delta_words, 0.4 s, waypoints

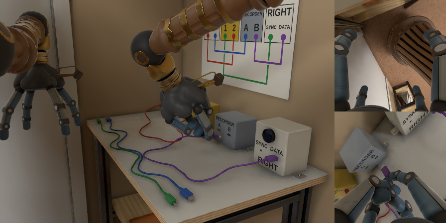R 102 271 755, 51 82 26, -73 57 -37, 0, tips 0 19 151, 10 0 179, 0 -24 109, -11 0 179. L -354 266 805, 6 99 -15, 77 -14 -62, 195, tips 0 110 179, 110 0 179, 0 -110 179, -110 0 179. Base. Camera 1127, 0 26 96, 100 0 0

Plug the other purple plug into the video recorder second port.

R left 1 up 1 tipaway 0t500504495i487501492m500498503r513499492 L right 0 B500500500
